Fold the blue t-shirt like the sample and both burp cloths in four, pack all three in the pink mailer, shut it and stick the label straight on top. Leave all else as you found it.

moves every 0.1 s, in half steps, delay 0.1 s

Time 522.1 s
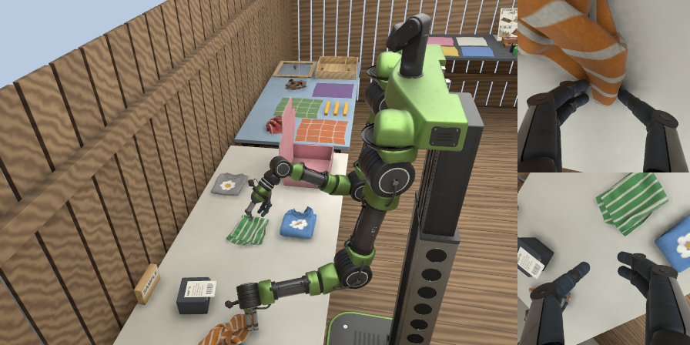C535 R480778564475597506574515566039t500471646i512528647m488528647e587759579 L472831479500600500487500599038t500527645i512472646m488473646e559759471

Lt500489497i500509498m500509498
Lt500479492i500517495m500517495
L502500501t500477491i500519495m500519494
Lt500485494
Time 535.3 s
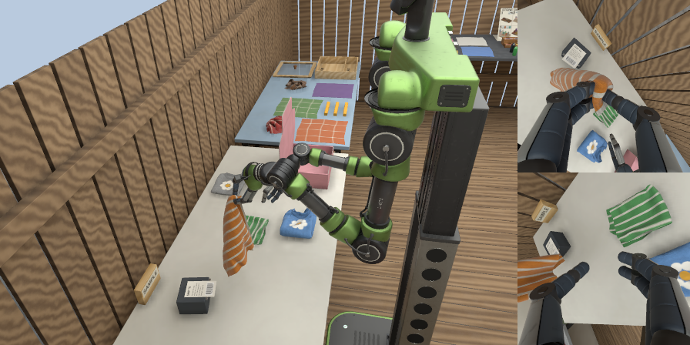C535 R493774582445582483546547575041t500470646i512528647m488528647e614734576 L466722524440579512459456580000t500504642i512492644m488493644e572735474

R516512428525474532500 L502496501500490500500
R519512427525474532500 L502496501500490500500
R517510426525476532500 L503494502500492500500
R519512427525476532500 L504494500500492500500
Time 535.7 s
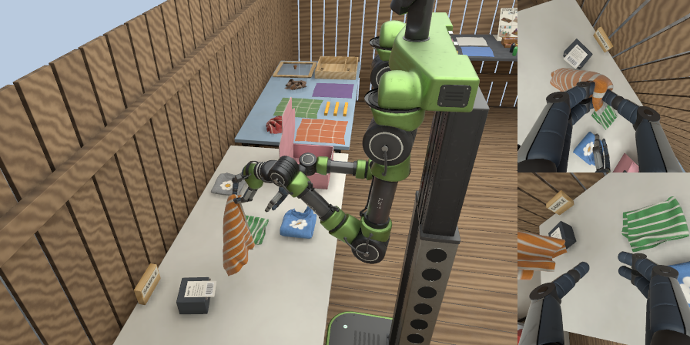C535 R495776570433573485526541587041t500470646i512528647m488529647e622733576 L466722524439579509455456578000t500504642i512492644m488493644e571735475

R519510427525474532500 L504494500500490500500
R518512429525474532500t500499500i500501500m500501500 L503496502500490500500
R516510428525474532500 L502496501500490500500
R516512428525474532500 L502496501500492500500
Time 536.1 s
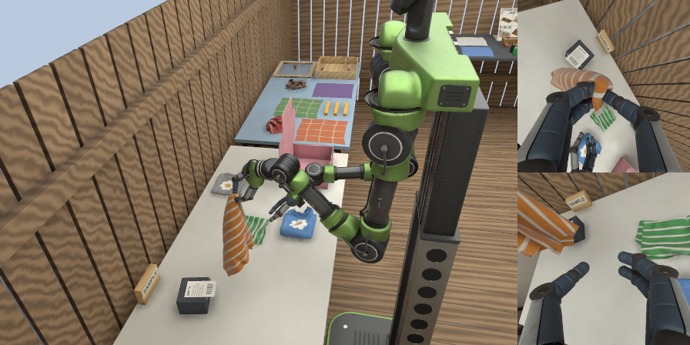C535 R497778559424563485508532594041t500470646i512529647m488529647e626732578 L466721524439579506451456576000t500504642i512492644m488493644e571735475

R516512428524474533500 L502496501499492502500
R518512429526474534500i500501500 L503496502502492501500
R519512427525474532500 L503496502502490501500
R518510429525476532500 L503494502500490500500
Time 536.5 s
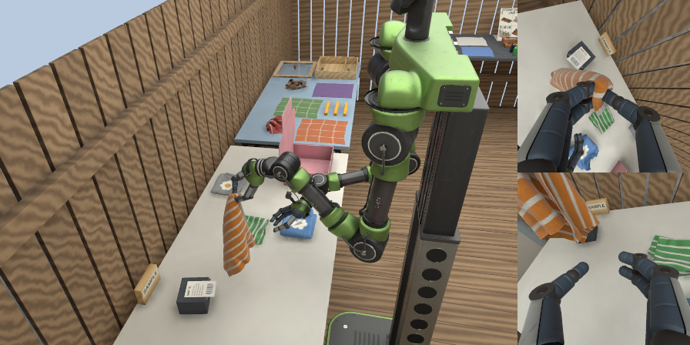C535 R500780546415549481487516598043t500470646i512530647m488529647e628732583 L466721524438579503447456573000t500504642i512492644m488493645e571735476

R516510439521478527500 L503494502500492500500
R512508453517484522500 L503496499500494500500
R508504472511490513500 L503498499
hold
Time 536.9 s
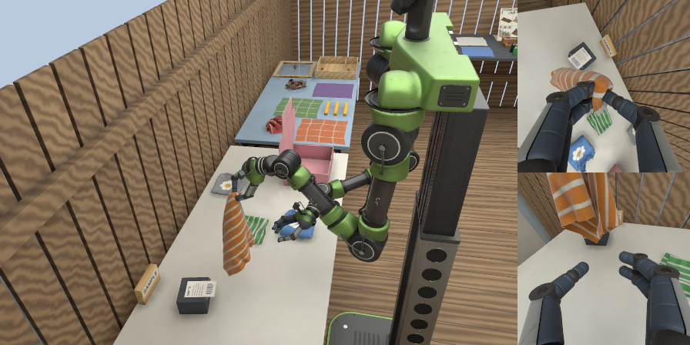C535 R502781537411539477476503597043t500470646i512530647m488529647e627732585 L466720525438579500444456570000t500504642i512492644m488493644e570735476

hold
R502498497500498500500
hold
hold
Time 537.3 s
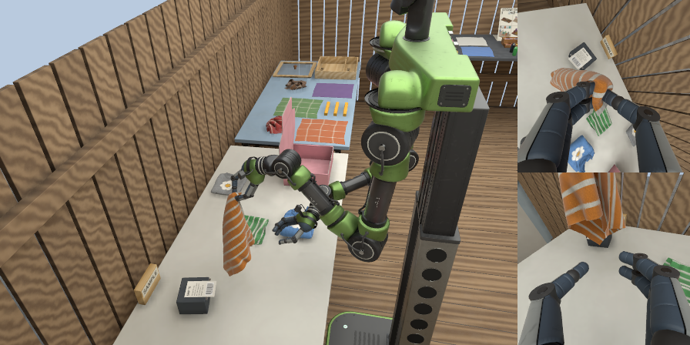C535 R502782535411537475473500596043t500470646i512530647m488529647e626732586 L466720525438579500444456570000t500504642i512492644m488493644e570735476

hold
hold
hold
hold
hold
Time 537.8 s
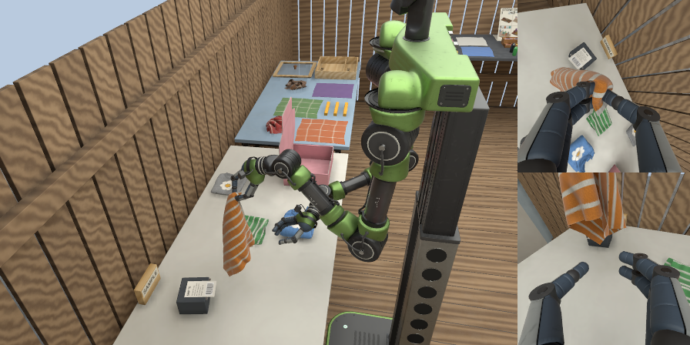C535 R502782535411537475473500596043t500470646i512530647m488529647e626732586 L466720525438579500444456570000t500504642i512492644m488493644e570735476

hold
hold
hold
hold
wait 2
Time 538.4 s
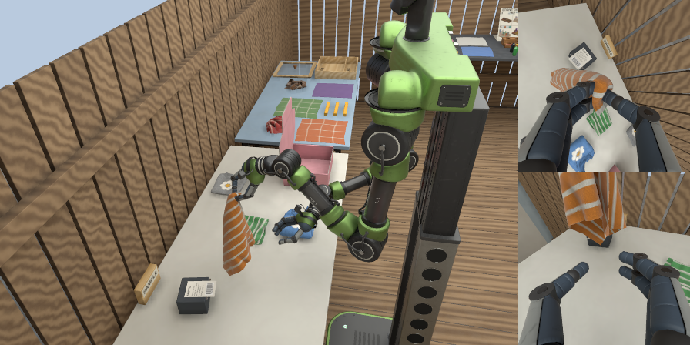C535 R502782535411537475473500596043t500470646i512530647m488529647e626732586 L466720525438579500444456570000t500504642i512492644m488493644e570735476

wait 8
R495500497501502503500
R485502493500506504500
R471504490499510509500
R462504486497512512500
R455506485498514515500
